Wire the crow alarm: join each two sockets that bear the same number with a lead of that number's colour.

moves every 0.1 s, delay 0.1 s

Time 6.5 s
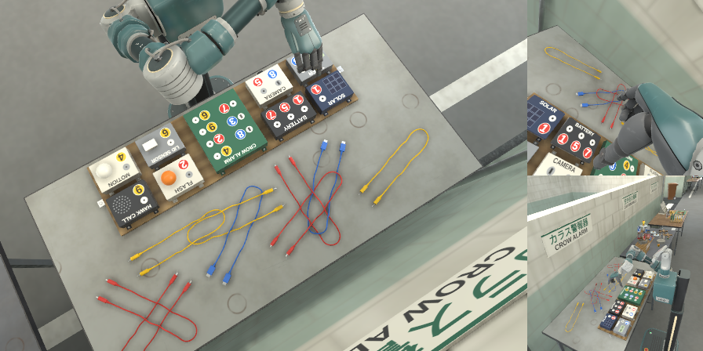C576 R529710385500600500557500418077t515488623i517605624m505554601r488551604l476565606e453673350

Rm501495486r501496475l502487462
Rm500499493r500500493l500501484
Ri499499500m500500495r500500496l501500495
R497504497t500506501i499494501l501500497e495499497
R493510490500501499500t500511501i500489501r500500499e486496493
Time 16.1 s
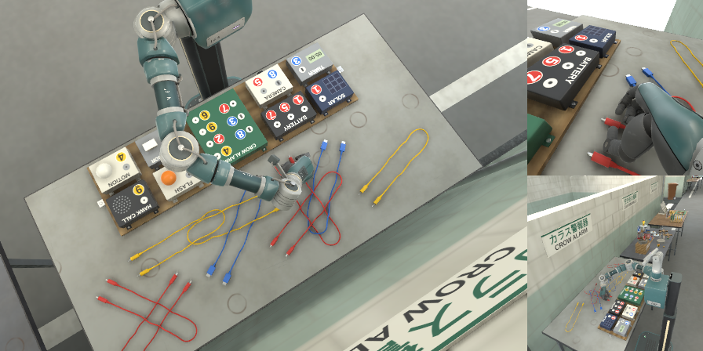C576 R527793337474587542585500552011t518529607i518566608m506543574r490540566l479539560e446726324

R502503502
R501504501
R500505501
R500505501
R500505501
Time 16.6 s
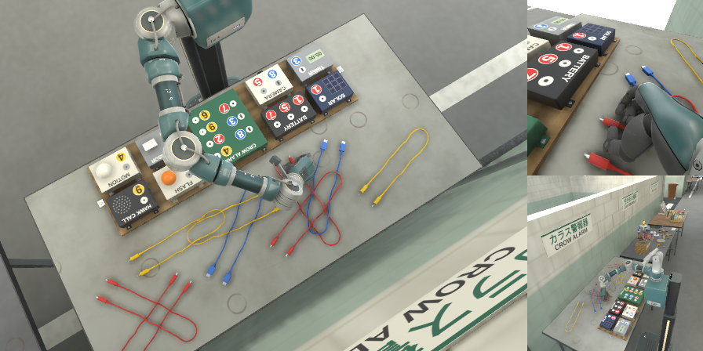C576 R528795337474587542585500552011t518529607i518566608m506543574r490540566l479539560e447727324

R500505502
R500505502
R500504501
R500504501
R500504502
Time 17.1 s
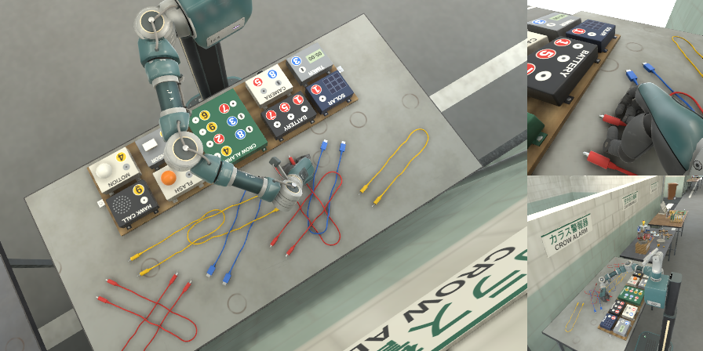C576 R528798337474587542585500552011t518529607i518566608m506543574r490540566l479539560e448729325

R500504502
R500499501
hold
hold
R500500502
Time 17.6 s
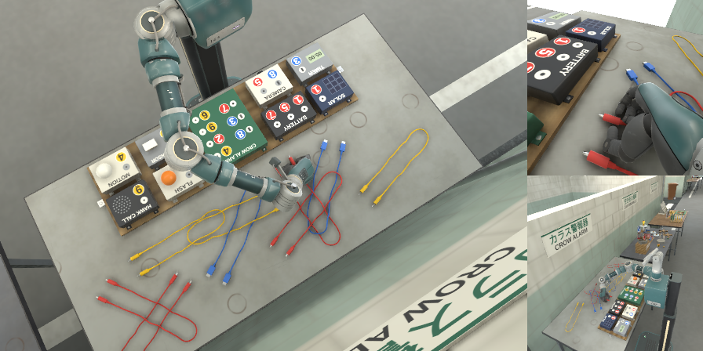C576 R528798337474587542585500552011t518528606i518566608m506543574r490540566l479539560e448729325

hold
hold
R501499502
R502499503t500503500i500498500
Rt500505500i500495500
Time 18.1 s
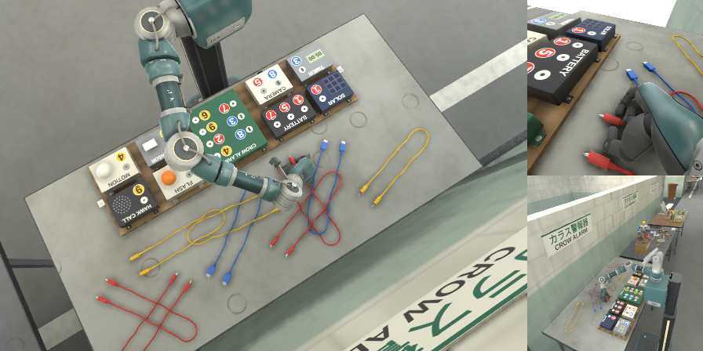C576 R528798337474587542585500552011t518528607i518566608m506543574r490540566l479539560e448729325

hold
Ri501495500
Ri501495500
Rt500501500i501495500
Rt500502500i500495500
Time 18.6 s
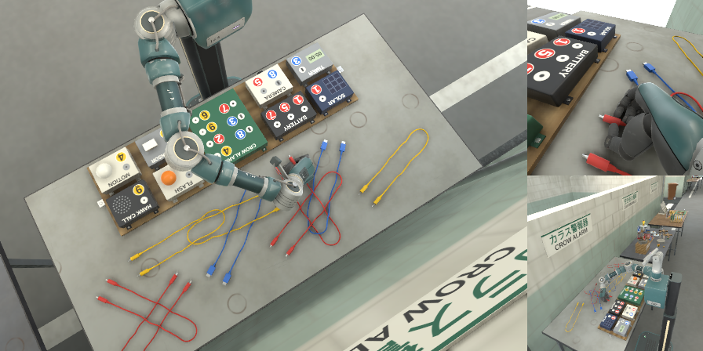C576 R528798338474587542585500552003t518533607i519559608m506543574r490540566l479539560e448729325

Rt500500499i499500500
Rt501505497i501495497m500500499r500500499l500500499
Rt501511493i502489493m500500497r500500497l501500497
Rt501515491i503485490
Rt501516492i503485491m500500497r500500497
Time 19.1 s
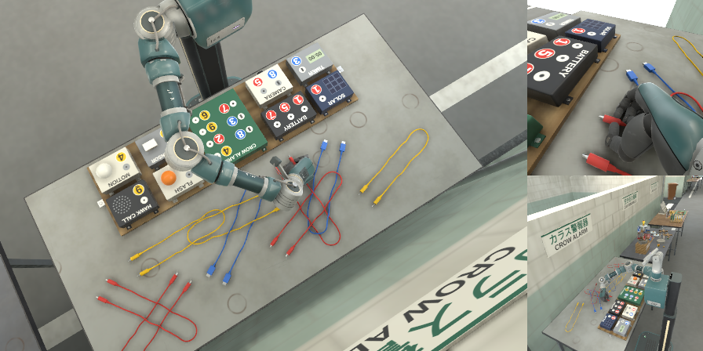C576 R528798338474587542585500552000t518535605i519556607m506543572r490540564l479539558e448729325

Rm500500497r500500497l501501497
R500497501t501512494i502488493m500500497
R500494501t501507497i501492496m500500497r500500497
R501486502t501506497m500500497r500500497l500500498
R501477503499499499500m500500497l500500498
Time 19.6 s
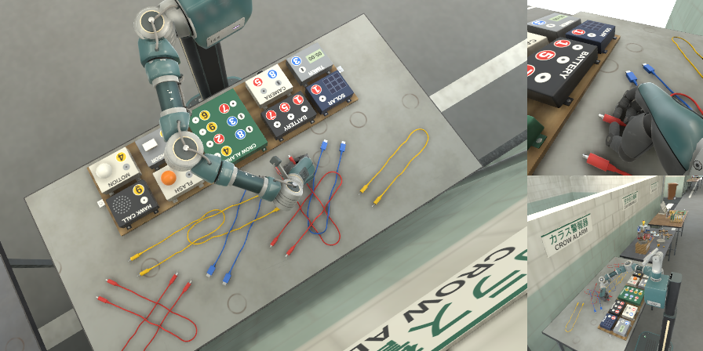C576 R528796338474587542585500552000t518535606i519556608m506544568r490540560l479540554e448729325

R500466504498491498500m500500497r500501497l500500498
R499459507496482497500
R500455511493477495500t501508496m500501498l500501499
R500456516491475492500t501510495i502490494m500501498r499501499l500501499
R499458521490476488500
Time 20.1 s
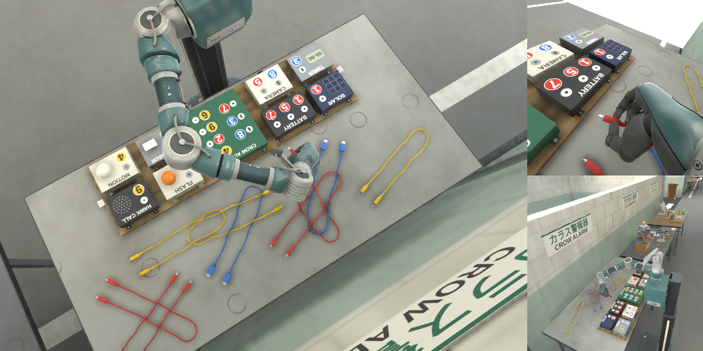C576 R528777340471592528569500573000t518535606i519556608m506544564r490541557l479540552e449718324

R497460525489479486500i502489494m500501499r499501499l500501499
R496465528489482483500r500501499
R496471532490483480500
R496480535490485478500t501512494r500501499
R496488536491488477500i503488493
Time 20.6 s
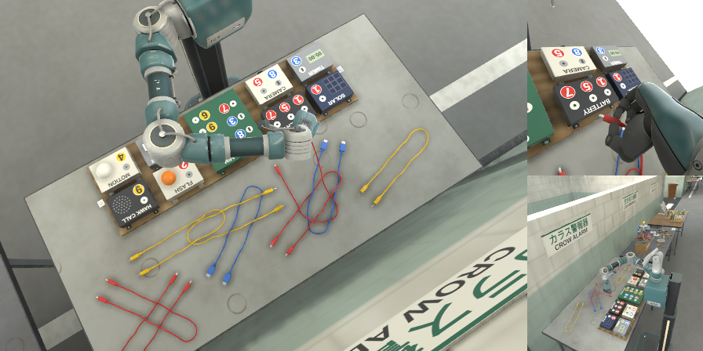C576 R527759353496600501538500592000t518535606i519556608m506545563r490542556l478542551e443706323

R497497536492490475500t501514492i503487491
R497506534492491474500t501516491i503485490
R496514529493492474500t502517490i504484489
R496519524494494473500
R497523519494495473500t502517490
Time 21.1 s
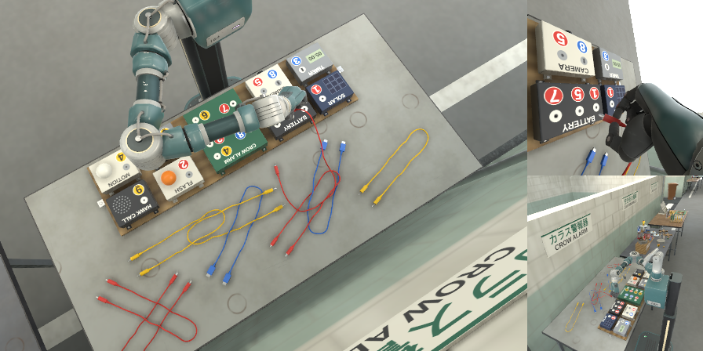C576 R526761370543590490522501598000t518535606i519556608m506545563r490543556l478542551e429709321

R498524516494495472500t501515491i503485490
R498525512495496472500t502517490i504484489
R498525508495497473500e472532507
R498524505496499479500e479526507
R499520504497499487500e488522506
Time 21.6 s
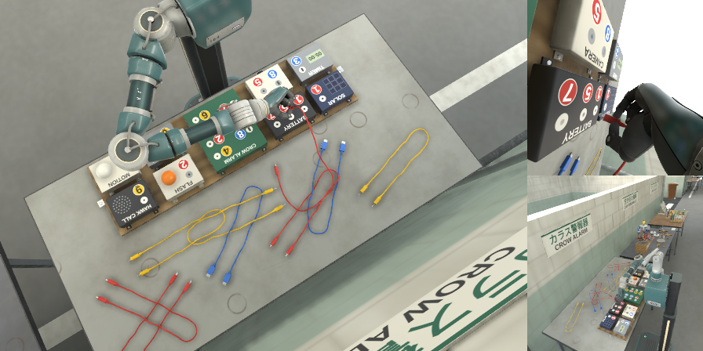C576 R526772375581557487515500599000t518536606i519556608m506545563r490543556l478542551e414725323

R501512503499500494500
hold
hold
hold
hold
R500500502
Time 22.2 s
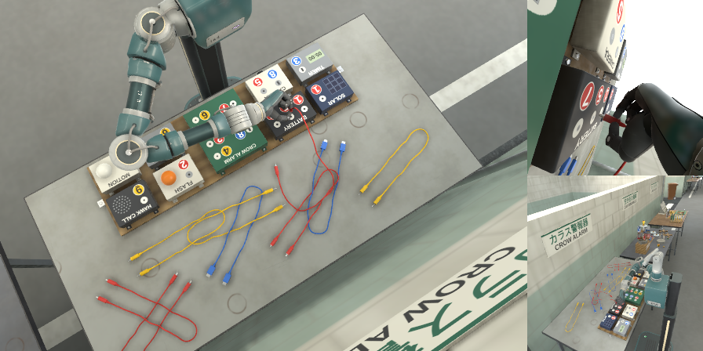C576 R526776376586550487516500599000t518536606i519556608m506545563r490543556l478542551e411731325

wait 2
R504502501495499497500
R506504500492499494500
R505503500494499496500
hold
R500500502499500500500
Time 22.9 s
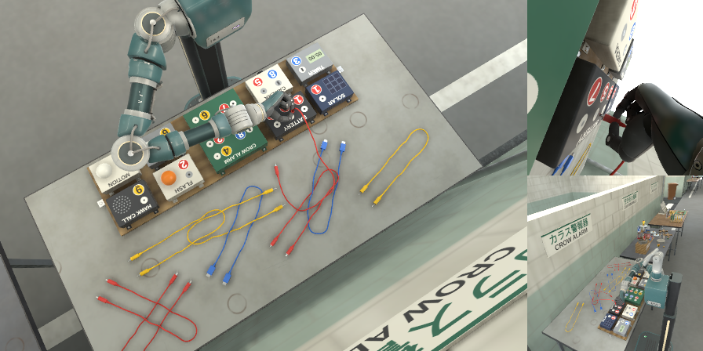C576 R528777375588544484514506599000t518536606i519556608m506545563r490543556l478542551e412733325

hold
R500500502
hold
hold
R501500503
hold
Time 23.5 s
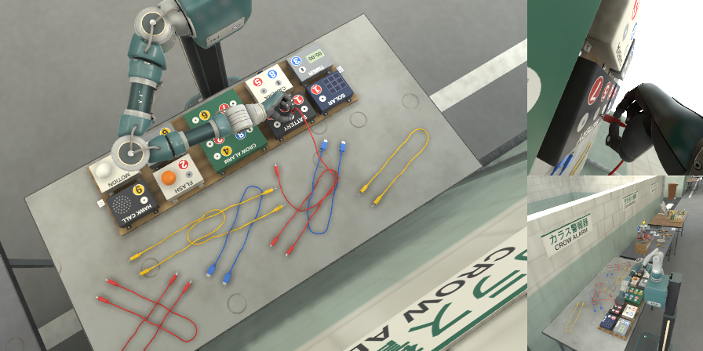C576 R528777375588544484514507599000t518536606i519556608m506545563r490543556l478542551e412733325

R501500502
R501500502
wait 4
R500500502
R500501502
R500503502
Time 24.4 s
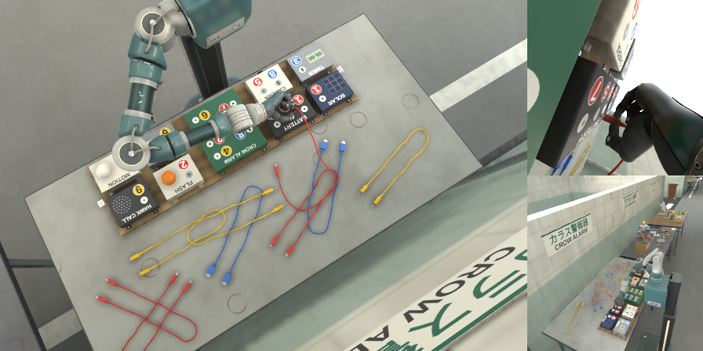C576 R528778375588544484514507599000t518536606i519556608m506545563r490543556l478542551e412734325

R500504502
R500503502
hold
hold
R499501501t501515491i504485490
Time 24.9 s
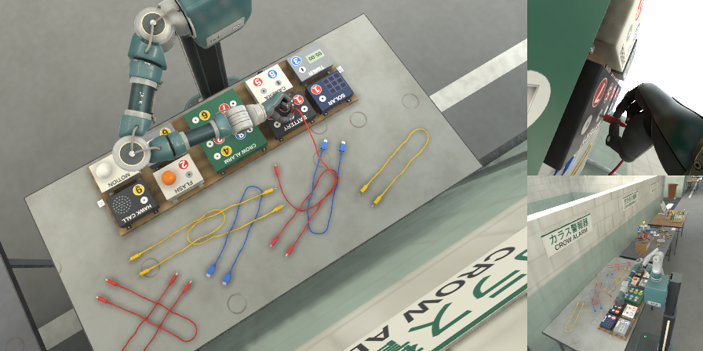C576 R528779375589544484514507599000t518536606i519556608m506545563r490543556l478542551e412735325

R497501500501500501500t500514492i503486491
R496501500t500513493
R496501500t501512493i503487491
Ri503487491e498494499
Rt501511494
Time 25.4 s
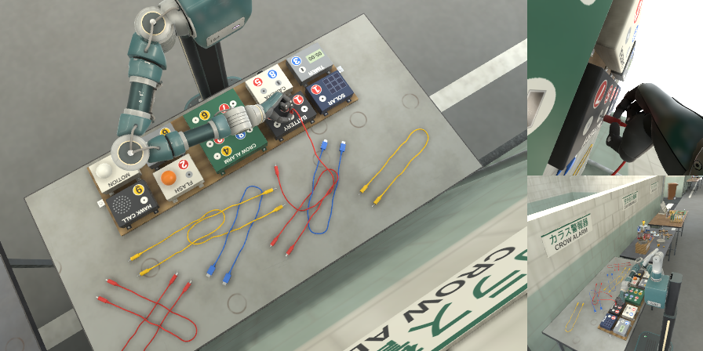C576 R527779375588544485514506599000t517536606i518556609m506545563r490543556l478542551e411733325

Ri503487492
hold
Rt501513493i503485490
R500501500500500502500t502521486i505479483m500500501r500500501l500500501
R501501501501500504500t503524484i506476480
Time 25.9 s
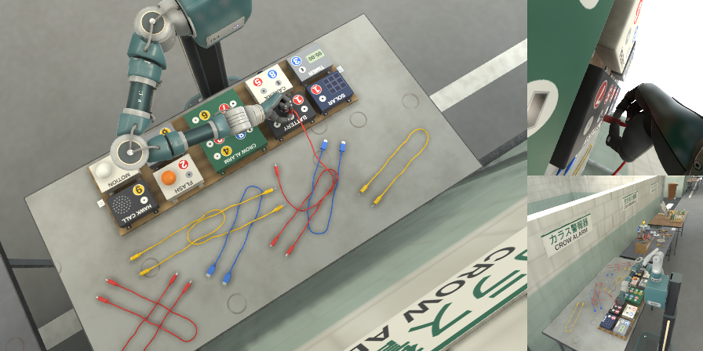C576 R527779375588544485514506599000t517536606i518556609m506545563r490543556l478542551e411732325

R501502500502500505500t503524483i506475479
R500503500502500504500m500500499r500501499
R500504500500500503500l500500499
R499506500
R499507500
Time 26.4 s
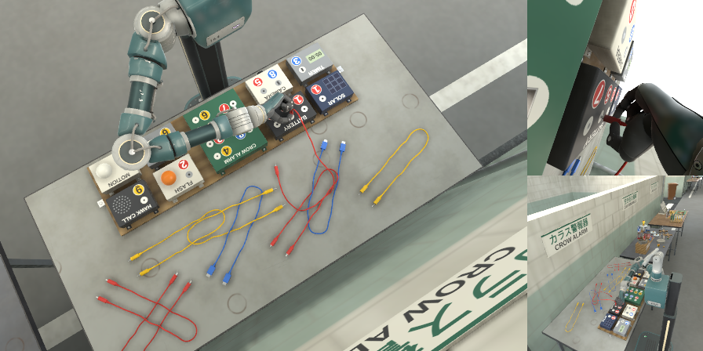C576 R527780375586550486514504599000t517536606i518557609m506545563r490543556l478542551e413730324

R499508499
R499509499
R499508499
R498508499
R498509499
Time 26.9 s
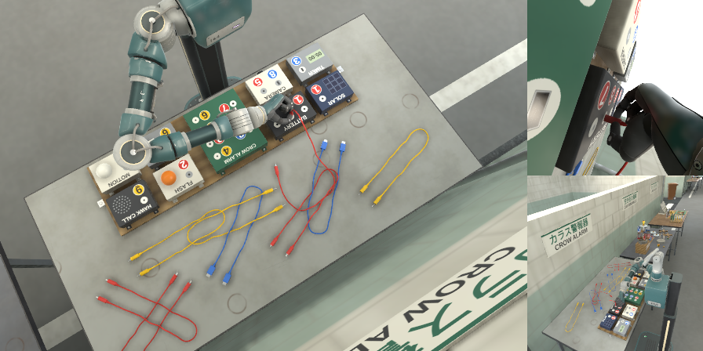C576 R527781374586550486514504599000t516537606i518557609m506545562r490543556l478542551e413731324

hold
hold
hold
R499505500
R499501500t505518488i505480486
Rt501507496i501492496
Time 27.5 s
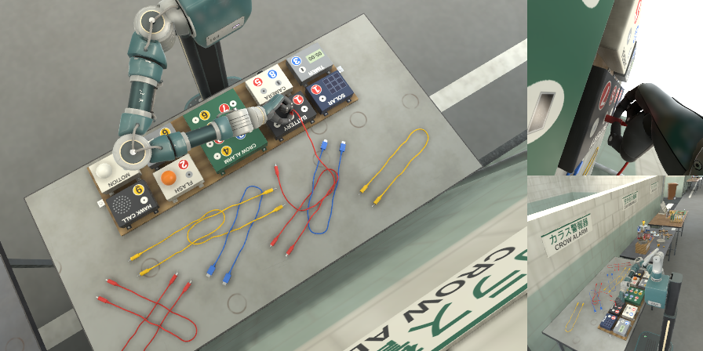C576 R527781374586550486514504599000t515537606i518557609m506545562r490543556l478542551e413731324

Rt500499500i500501500
hold
R500501501t500497500i500502500
Rt500497500i500502500
R501500502500500500500t500494500i499506499m500499502r500499501l500499501
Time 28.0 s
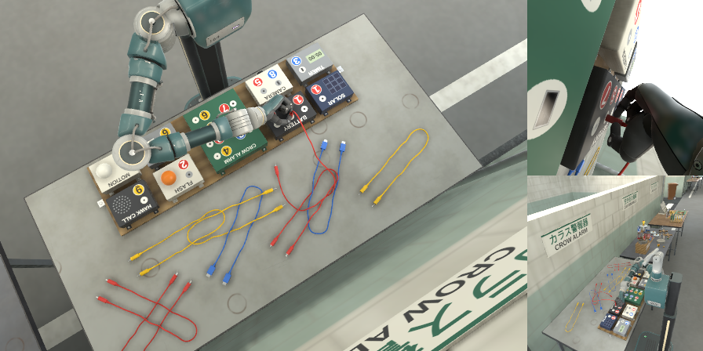C576 R527782374585551486514504599002t515536606i518560610m506545562r490543556l478542551e413731324

Rt501496500i499506498m500499505r500499502
Ri500503498m500499506r500498506l501498505
Rt502499500i500500499m500500506r500499504l501499504
R499498503t501497501i500501500m500500506r500498507l501499506
R490493504i500501500m500500505r500499505
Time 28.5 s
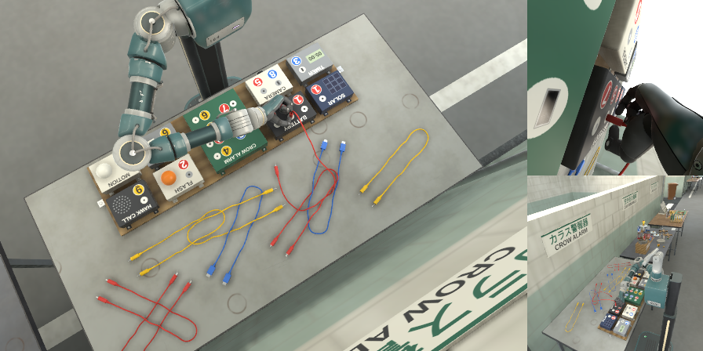C576 R527782374585551486514504599009t516531606i518565608m506544568r490541560l478540555e413731324

R482486505500501501500r500499505l501499504
R485475503501501506500m500500502r500500502l500500502
R494468500502501512500
R501468497504502520500
R502472493505504525500l501500500
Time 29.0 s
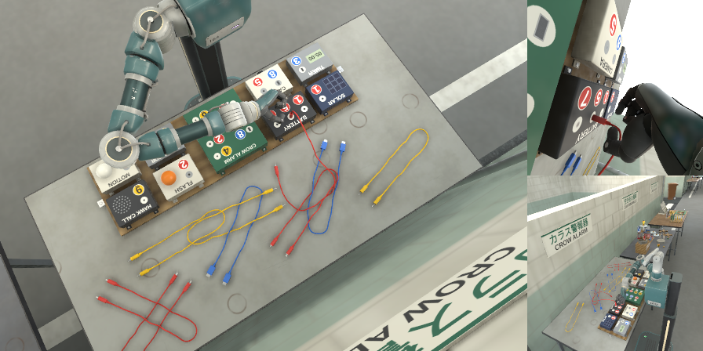C576 R521772374580558486515504599012t517528607i518566608m507544574r490540566l478539559e408724324

R500474489506505526500
R498475486506506526500e519467497
R497478481506507526500
R497481476507508526500
R497487472508510525500
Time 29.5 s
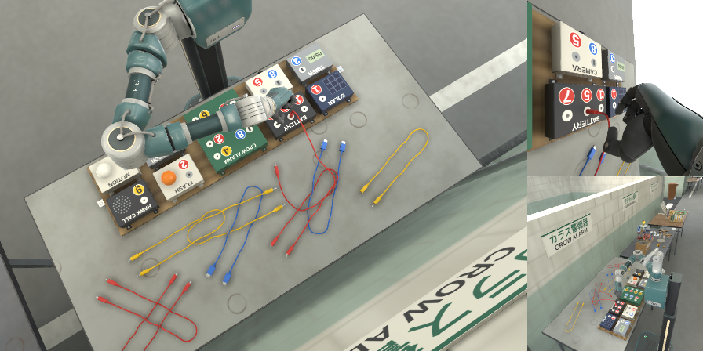C576 R519760367543589487523503597012t517528607i518566608m507544574r490540566l479539559e419707322

R496492470508511524500
R494499468509512523500
R494504467510514522500
R494511466510516520500
R494517467510518518500
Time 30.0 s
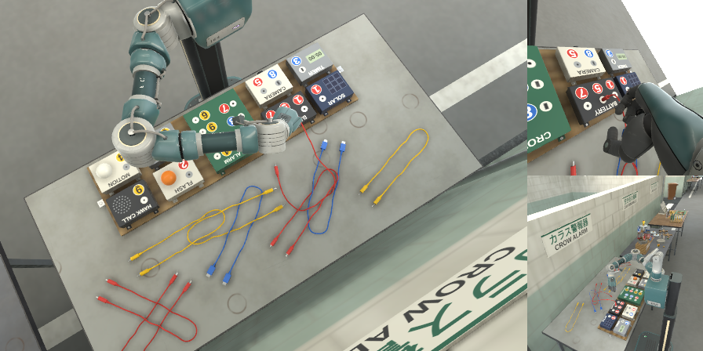C576 R515758350499600499542501591012t517528607i518566608m507544574r490540566l479539559e428703322

R494522469510519516500
R494526472510521514500
R495530476510522511500
R495532480509524509500
R496534484508525507500
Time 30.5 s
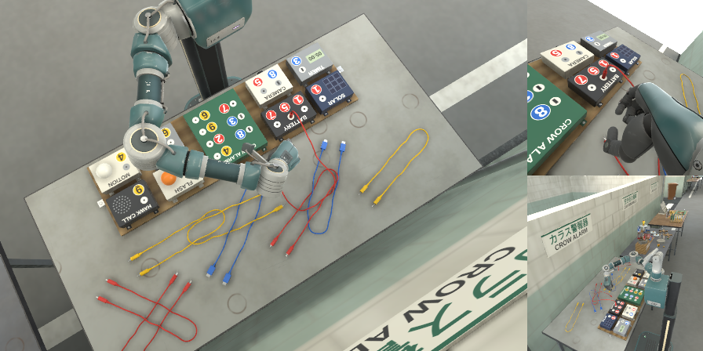C576 R511770334476594524571501570012t517528607i518566608m507544574r490540566l479539559e430710321

R496535487507525505500
R497534491506525503500
R498532495504524502500
R499526498502518501500
R499520500501511500500
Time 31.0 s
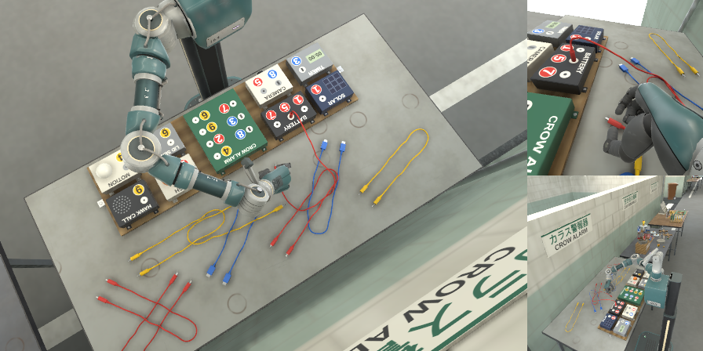C576 R510788328483587547595501531012t517528607i518566608m507544574r490540566l479539559e423719321

R500511501
hold
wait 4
R500499501
hold
hold
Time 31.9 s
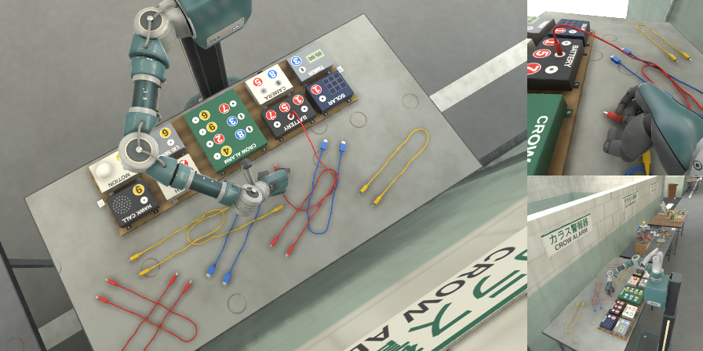C576 R510793328488586549598501522012t517528607i518566608m507544574r490540566l479539559e421722322

R501499501500501500500
R503500501
R505500502500501500500
R506500503
R506500503499501499500
R506500502499502499500
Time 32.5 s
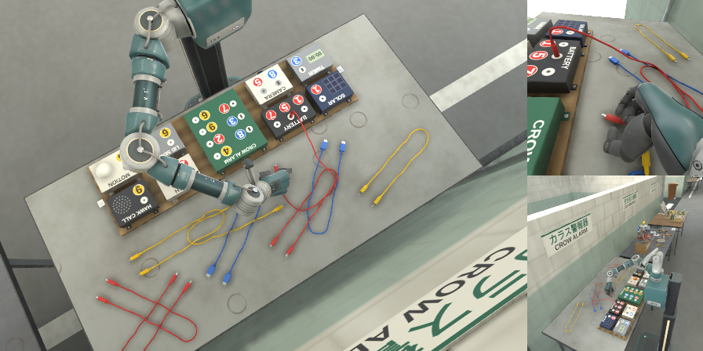C576 R511793328489586549598501520012t517528607i518566608m507544574r490540566l479539559e422722322

R506500502
R506500502500501500500
R505501502
R503503502
R501504502
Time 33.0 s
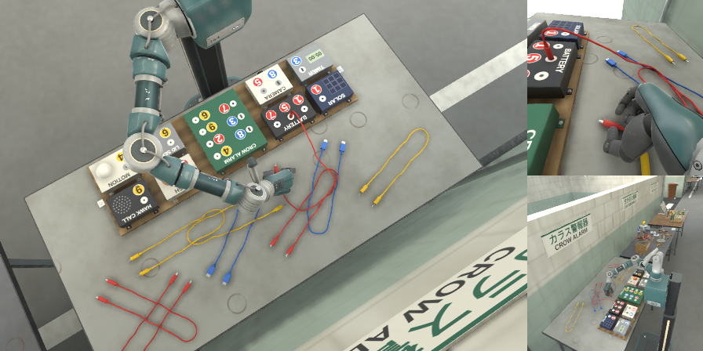C576 R515793329491587549598500518012t517528607i518566608m507544574r490540566l479539559e423722322

R500504501
R500504501
R500505502
R500505502
R500505501
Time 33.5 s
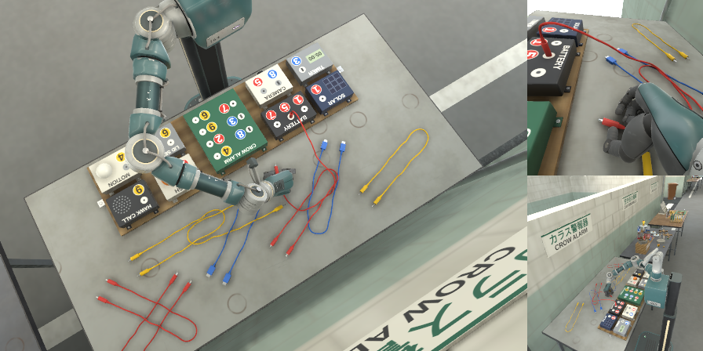C576 R515796329491587549598500518012t517528607i518566608m507544574r490540566l479539559e424724322

R500504501
R500504501
R500504501
R500499501
R500499502
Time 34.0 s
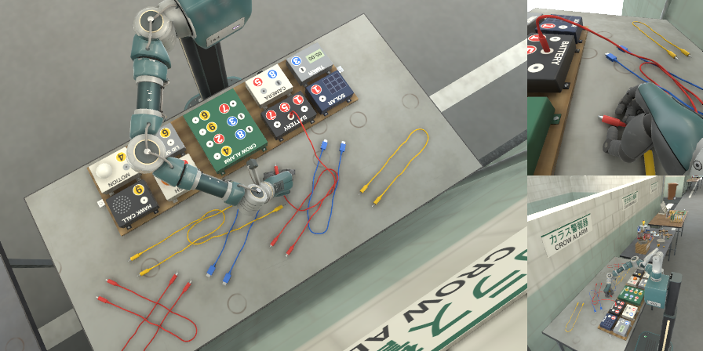C576 R515798329491587549598500518012t518528607i518566608m507544574r490540566l479539559e425725322

hold
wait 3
Rt500501499
Rt500505499i500495500
Rt500505500
hold
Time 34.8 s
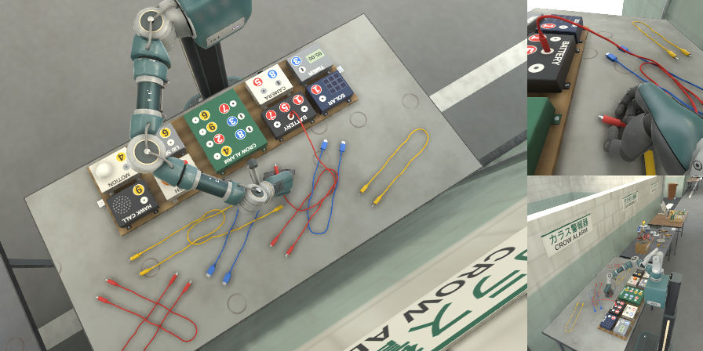C576 R515798329491587549598500518009t517530606i518564608m507544574r490540566l479539559e424725322

Ri500495500
Rt500501500i500495500
Rt500502500
Rt500503500i500495500
Rt501502498i501497498
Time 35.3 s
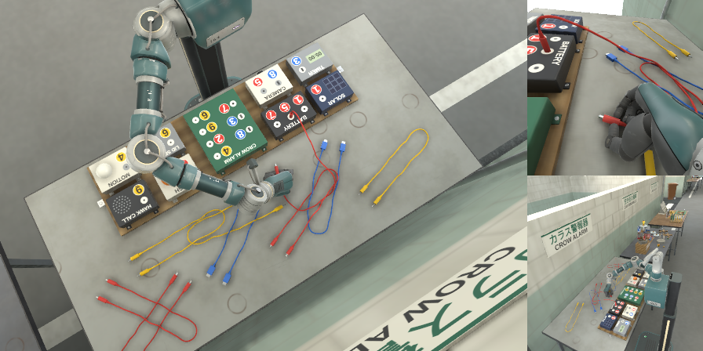C576 R515798329491587549598500518002t517533607i518558608m507544574r490540566l479539559e424725322

Rt501508495i502491495m500500498r500500498l500500498
Rt502514491i503487490m500500497r500500497
Rt502515492i503486491m500500497l501500497
Rt502516492i503485491m500500497r500500497
R500498501m500500497r500500497l501501497
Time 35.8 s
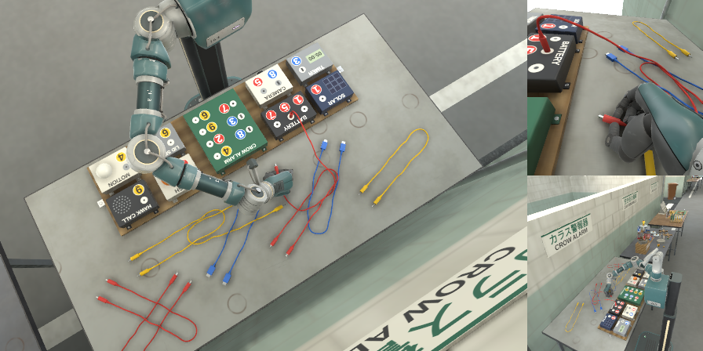C576 R515798329491587549598500518000t518535606i519556607m507544571r490540563l479539557e424725322

R500496501t501514493i503486492m500500497
R500489502t501509495i502490494m500500497r500500497l500500498
R500481502t501507497i502492496m500500497l500500498
R500473504496496499500m500500497r500501497l500500498
R500466506491489498500m500500497l500501498
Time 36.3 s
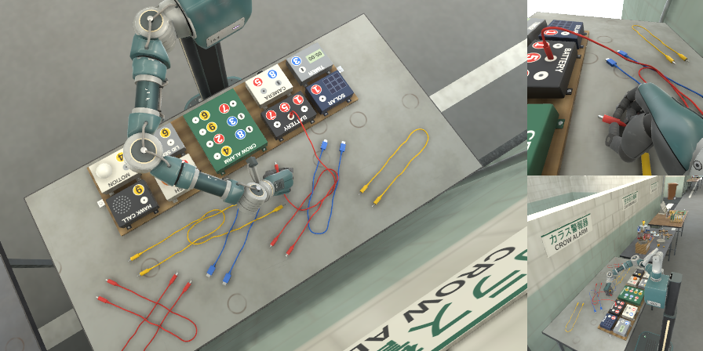C576 R514792329490587548598500519000t518535606i519556608m507544566r491540559l479540553e423723322

R500463511487483496500m500500497
R499463515485479495500t501508495i501491494m500501498r499501499l500501499
R498465519484478493500r499501499l500501499
R497467523484478492500t501510495i501490494
R496471527485479491500r500501499l500501499
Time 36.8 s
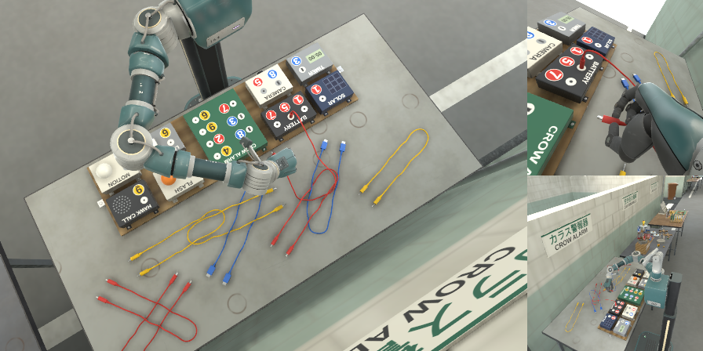C576 R513774335488597520586500551001t518534606i521556608m507545563r490541557l478541551e421710321

R495473529487479489500
R495477532488478488500t502509496i498492495r500502499
R494479534488478488500
R494482535489478487500
R494485536490478486500
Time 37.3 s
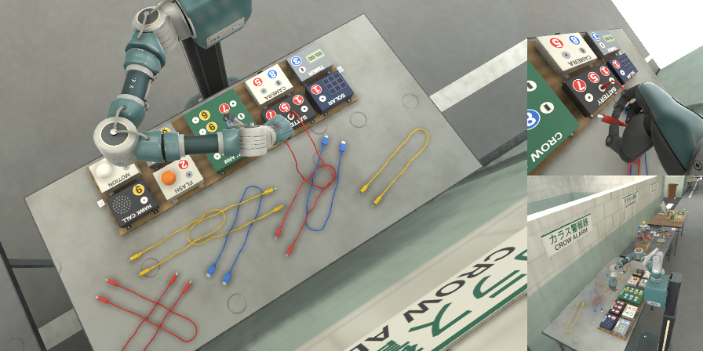C576 R511761350507600494559500580000t517535607i521555608m507545563r490543556l478542551e416703323

R493489537492479485500t502510495i500491495
R493492538493479484500
R493495539495478483500t502512494i501489493
R493498539496478483500t502514493i503488492
R493501538497478483500t502515492i503486491e492513501
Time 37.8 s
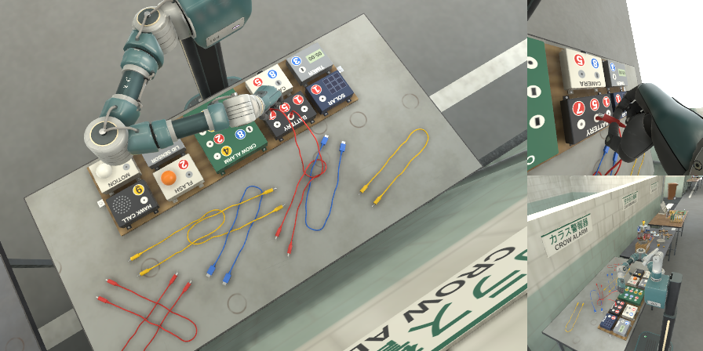C576 R508756369540591491523500597000t518535606i520555608m507545563r490543556l478542551e410705324

R493504538498478483500t502517491i501484489
R492508537500478483500t502517490i504484489
R493513536501478483500
R493518533502478483500
R494523530504478483500t501515492i503485490
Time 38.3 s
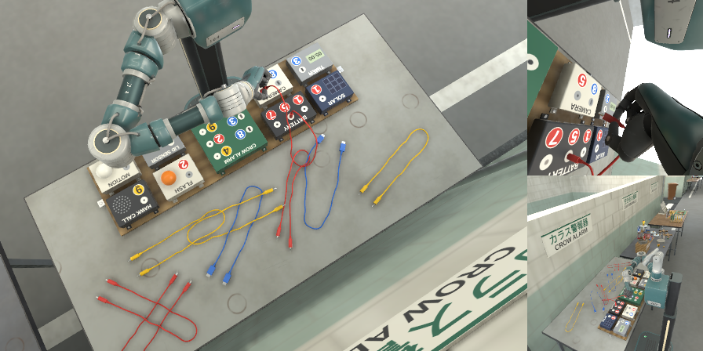C576 R505760389567573512482500598000t519536606i519555608m507545563r490543556l478542551e407715324

R495527524505479483500t501513493i503487492m500500499
R496530519506480484500t501508496i502491495
R497529512505483488500
R499524507503489493500
R500515503501495497500t500508496
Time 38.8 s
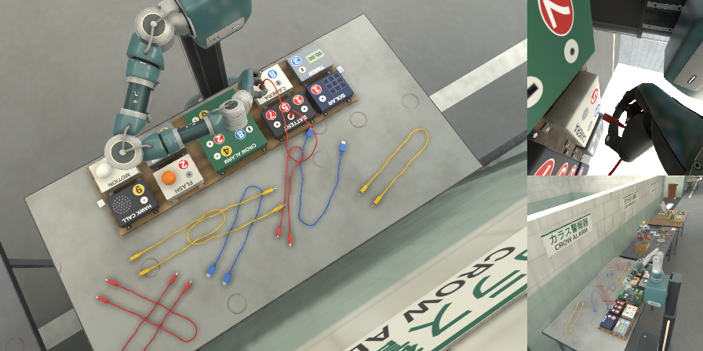C576 R502773399574551543450500587000t519535606i519556609m507545562r490543556l478542551e407736327

R500506502500498499500
R500501501
hold
hold
hold
R503502503498499493500i501491494
